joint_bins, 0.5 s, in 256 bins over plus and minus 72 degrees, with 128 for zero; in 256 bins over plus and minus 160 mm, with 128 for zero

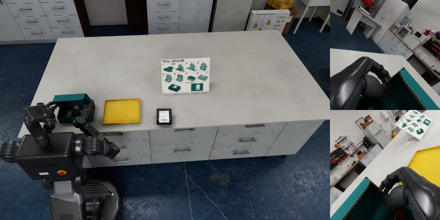R joints 25 13 -42 122 -39 -80 131, 527 -91 168, 88 41 -23, 42 -91 0, 2, tips 17 39 123, 24 57 126, 6 56 125, -10 41 57, -22 41 51. L joints 16 9 -28 126 -36 -71 120, 526 139 168, 89 -40 -23, -41 -91 0, 2, tips 16 -40 123, 24 -57 126, 7 -57 126, -10 -41 57, -21 -40 52. Torso joints 274. Base. Camera -705 -598 1466, 65 -5 -76, -8 -100 0

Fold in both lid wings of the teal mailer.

117 135 125 130 122 136 137 0 128 128 128 128 128 128 128 129 129 127 129 127 128 129 128 116 137 125 130 124 137 139 0 128 129 129 128 128 128 128 129 127 127 127 128 128 127 127 128 128 128 128
